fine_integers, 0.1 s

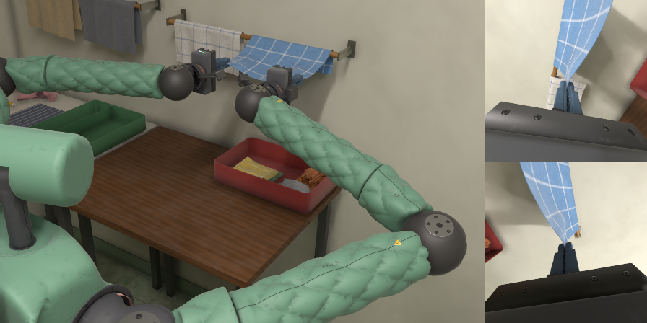R 851 -76 399, 100 0 -2, 2 0 100, 2. L 851 153 399, 100 0 -2, -2 0 -100, 2. Camera -357 -710 903, 73 48 -48, 56 -83 2
85117,-7640,39916,12206,12273,11988,181,85064,15340,39874,-12235,12213,-12057,182

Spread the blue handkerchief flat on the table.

83526,-7604,40618,13069,13089,11452,290,83468,15284,40573,-13100,13129,-11409,289
